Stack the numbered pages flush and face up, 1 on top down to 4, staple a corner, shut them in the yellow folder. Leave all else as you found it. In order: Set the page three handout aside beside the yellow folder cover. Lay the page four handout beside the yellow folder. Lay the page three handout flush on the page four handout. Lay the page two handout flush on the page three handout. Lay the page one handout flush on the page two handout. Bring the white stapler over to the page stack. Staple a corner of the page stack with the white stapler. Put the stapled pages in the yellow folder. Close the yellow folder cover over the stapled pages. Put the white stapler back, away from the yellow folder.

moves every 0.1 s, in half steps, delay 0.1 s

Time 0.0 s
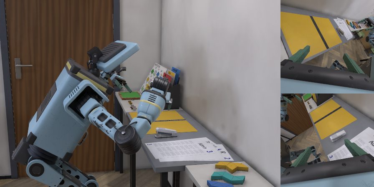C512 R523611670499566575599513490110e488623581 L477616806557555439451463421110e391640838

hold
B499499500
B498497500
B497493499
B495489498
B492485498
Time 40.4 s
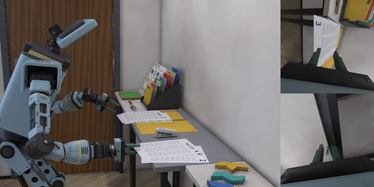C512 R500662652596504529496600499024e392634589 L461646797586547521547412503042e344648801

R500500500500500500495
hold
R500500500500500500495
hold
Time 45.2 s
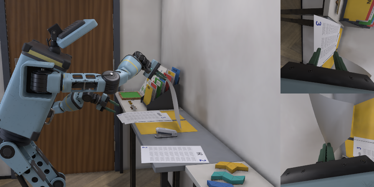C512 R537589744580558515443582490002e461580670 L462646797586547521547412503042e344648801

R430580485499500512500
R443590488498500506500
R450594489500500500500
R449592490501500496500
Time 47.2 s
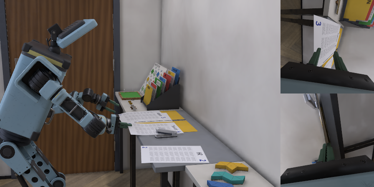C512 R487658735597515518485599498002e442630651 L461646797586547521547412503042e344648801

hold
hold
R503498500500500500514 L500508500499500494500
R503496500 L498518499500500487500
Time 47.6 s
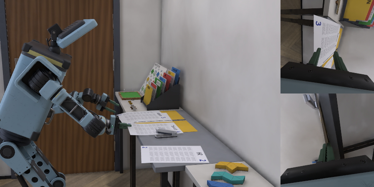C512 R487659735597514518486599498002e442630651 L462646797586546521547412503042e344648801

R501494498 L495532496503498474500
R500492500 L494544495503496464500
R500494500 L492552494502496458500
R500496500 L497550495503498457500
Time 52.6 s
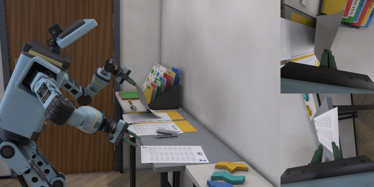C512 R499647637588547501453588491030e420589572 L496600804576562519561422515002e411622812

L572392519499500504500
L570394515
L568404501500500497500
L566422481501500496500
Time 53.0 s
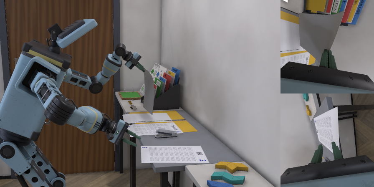C512 R499647637588547501453588491030e420589572 L510580807574565518563424516002e424605810

L561450449503500492500
L556474419503502490500
L555492398503504490500
L556496387503504490500
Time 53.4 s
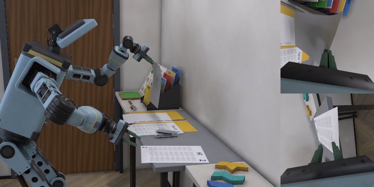C512 R499647637588547501453588491030e420589572 L523568797576562518560421514002e434593802

L556500381501502488500e526492421
L553500381501504488500
L552500383503504490500
L552500386503504490500
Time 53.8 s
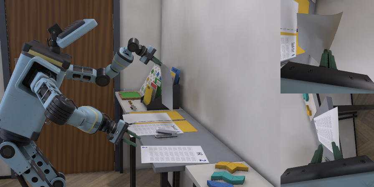C512 R499647637588547501453588491030e420589572 L535567772581556517554417512002e439591786

L551502387501504488500
L547510395502502491500
L534530415501502496500
L514552440499502502500
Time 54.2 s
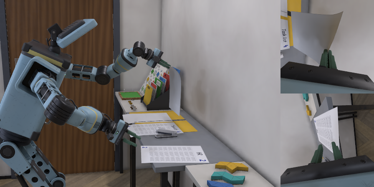C512 R499647636588547501453588491030e420589572 L546569745585549517549413509002e442584766

L484572465498502509500
L458578482497500513500
L434576486496500518500
L422566486496500518500
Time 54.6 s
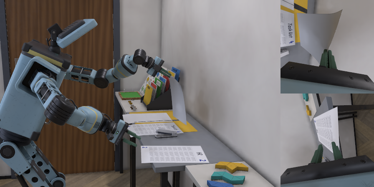C512 R499647637588547502453588491030e420589572 L543582738583554515553416510002e441591765

L420566485496500515500
L424576486497500513500
L436586490
L448592492
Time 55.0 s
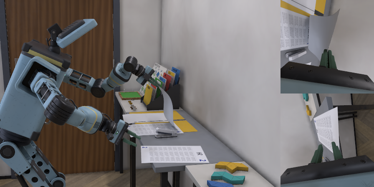C512 R499647637588547502453588491030e420589572 L527597735577563514562422511002e435607767

L449594490501500496500
L445588489502500491500
L437584489503500487500
L433578488502502484500
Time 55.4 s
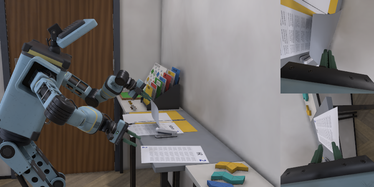C512 R499647637588547502453588491030e420589572 L515617733578561514560421511002e425624771

L432576487502500484500
L433574488504500482500
L443568488505500481500
L453562491503500480500
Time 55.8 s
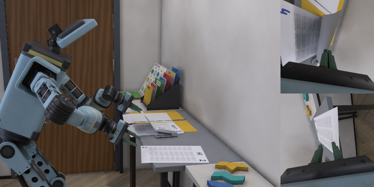C512 R499647637588547502453588491030e420589572 L500633731585550516549413509002e410639777

L465554493505500478500
L474548495505500478500
L475546496504502475500
L475546496504502475500
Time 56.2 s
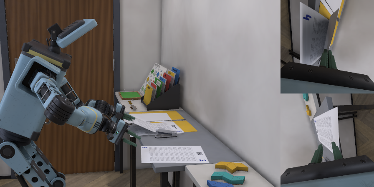C512 R499647637588547502453588491030e420589572 L492645729592535517535406506002e398646780

L477544497503500477500
L480536497503500480500
L484528495504500485500
L490518497502500491500
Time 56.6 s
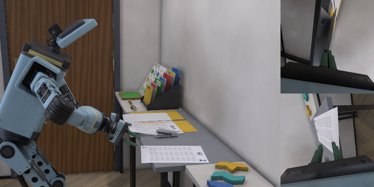C512 R499647637588547501453588491030e420589572 L487655728597519517518402503002e390649782

L496508499501500496500
hold
hold
hold
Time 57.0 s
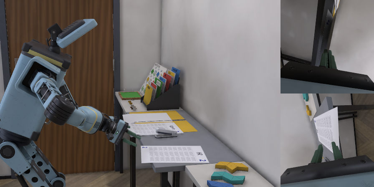C512 R499647637588547501453588491030e420589572 L486657728597514517514401502002e389650782

R498508499499502494500 L504500501
R498516499503502487500 L507500501
R496530499507502475500 L510500500
R496542499507502465500 L513500500
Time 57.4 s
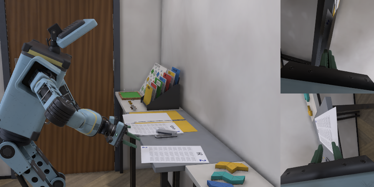C512 R499649636591541501459591492030e420591573 L487657728597514518514401502002e389649782

R496550499508502458500 L513500500500502500500
R498548499509502456500e514564534 L508500499500502500514
R509538502507502465500 L504498501
R525524504504502475500 L503496500
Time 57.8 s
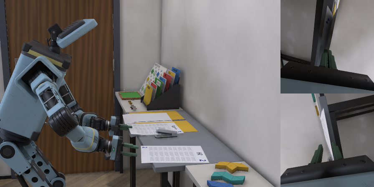C512 R498660636599512502488599498030e421603578 L489657728598514517514401502008e391649782

R540512501503502487500 L502494501
R544504499 L500494500
R536498500 L500494500
R523498500499500502495 L498494499
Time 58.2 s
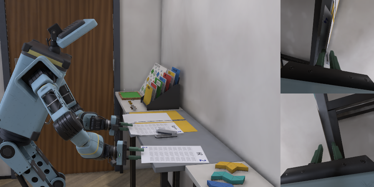C512 R506662636600504501496600500030e425609584 L489656728598514517514401502016e391649782

L491496498
R503500500500500500495 L480498497e494502508
L462500496
R500500500500500500495 L449498503499500502514
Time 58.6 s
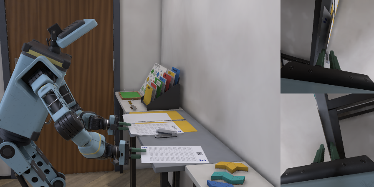C512 R508662636600504501496600500020e426609584 L486655727598514517514401502016e390649782

L447496525501502506500
R500500500500500500496 L456492552501502508500
L469488585500502516500e470484583
R500500503500500500497 L480484609501502518500e475470603
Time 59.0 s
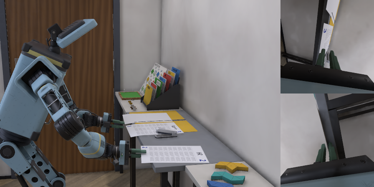C512 R508662636600504501496600500011e426609584 L476654735597519515519402502016e383650790

L487482620502504520500e476458611
R500500500500500500497 L487482620502504520500e474448610
L486480621502504520500e473434609
L486482621502502520500e471420607
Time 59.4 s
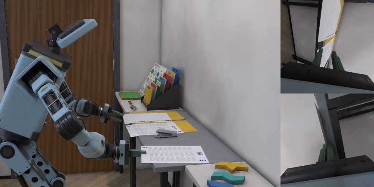C512 R508662637600504501496600500002e426609584 L472650761594533513533406499030e377641813

L487482617501502518500
L489484604499502517500
R500500500500500500505 L492488575500502513500
R500500500 L494492546501502508500
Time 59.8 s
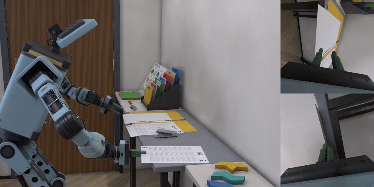C512 R508662637600504501496600500002e426609584 L470646784589545511545411498030e371623834

L498498522
L499500507
hold
hold
hold
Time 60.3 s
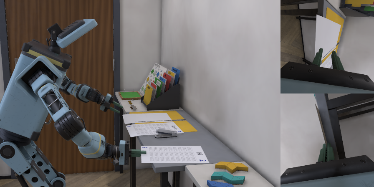C512 R508662637600504501496600500002e426609584 L469645788588547511547412497030e368617839

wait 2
R501492498501500506500
R503480500501500511500
R507464501499500520500
R510452500499500527500
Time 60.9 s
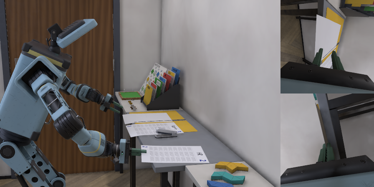C512 R509660636600508501492600500002e425607583 L469645788588547511547412497030e368618839

R512438501498498532500
R514430501498498534500e498432473
R522422502500500536500
R530416501500500536500
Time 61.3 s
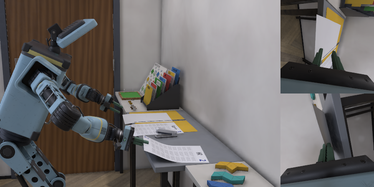C512 R511647636595530501470595499002e425595577 L469645788588547511547412497030e368618839

R537410501500498533500
R544404502499498530500
R551400500499500524500
R557398502498500522500
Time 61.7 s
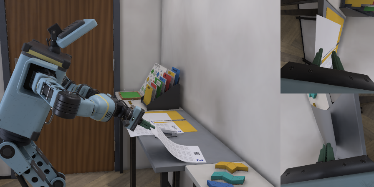C512 R519627637586551501449586499002e427583576 L469645788588547511547412497030e368618839

R562400503499500517500e543458529
R567402502500500513500e545458533
R570400502499500507500e547460540
R573396501501500506500
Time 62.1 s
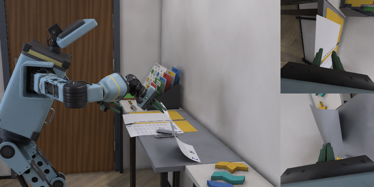C512 R533605637579562501438579499002e436574581 L469645788588547511547412497030e368618839

R574392503
R572398506500500503500
R563406514
R550420530498500499500
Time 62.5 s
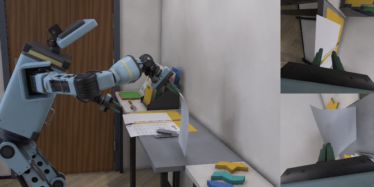C512 R550580638576565502435576499002e449564596 L469645788588547511547412497030e368618839

R531446560498498496500
R515468591501496493500e529476556
R502488611501496493500e525484553
R494496623501494493500e523494554
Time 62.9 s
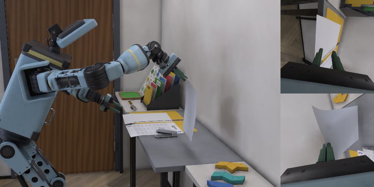C512 R556570650577563503437577498002e454560606 L469645788588547511548412497030e368617839

R489508627501494493500e527500562
R490492625502494491500e524492567
R490500625501494493500e521494573
R490508625501494493500e520502577
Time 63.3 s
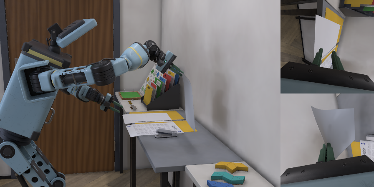C512 R555568677581558507442581496002e460558619 L470645788588547511547412497030e368617839

R489494627502494491500e514496580
R489502624501494493500e513500590
R489500627501492493500e508498596
R491500628502492491500e502498598
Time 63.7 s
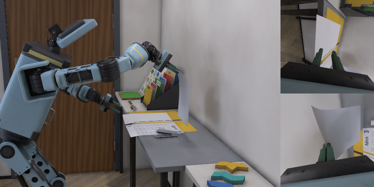C512 R553569704583554510446584494002e463558637 L469645788588547511548412497030e368618839

R489502624501494493500e493496602
R489512614499496494500
R486530588500496497500
R483554558500496503500
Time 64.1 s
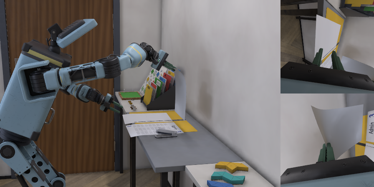C512 R551570731585550514451587492002e462557659 L469645788588547511547412497030e368617839

R470568522498498509500
R452576500497498513500
R432576487498500516500
R418570481496500518500e512520456
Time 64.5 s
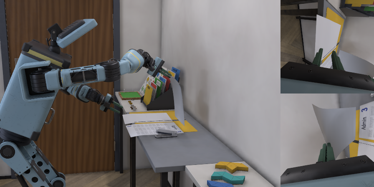C512 R542586738582556515445583490002e464565659 L469645788588547511548412497030e368618839

R420568482495500516500e506516457
R427572486497500513500e506524467
R440582488e504536472
R450594489e503546480
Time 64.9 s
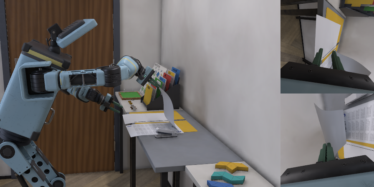C512 R527599735576563514438578489002e465568653 L469645788588547511547412497030e368618839

R450590489500500497500
R446590488502500491500
R439582487503500487500
R436578488502500484500
